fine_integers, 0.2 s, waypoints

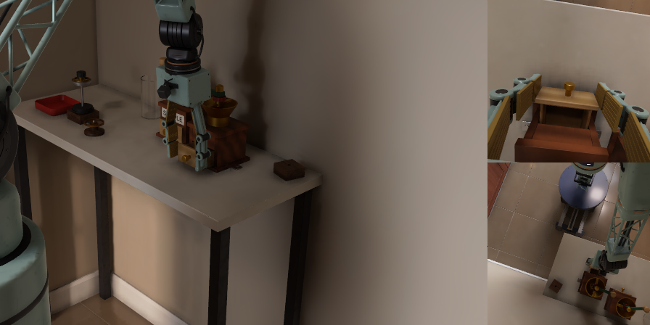R 756 283 44, 7 0 -100, 0 100 0, 97. Camera -375 -959 778, 67 62 -41, 69 -72 5
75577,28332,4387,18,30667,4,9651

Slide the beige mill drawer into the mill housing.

78322,28329,4387,11,30525,41,8514
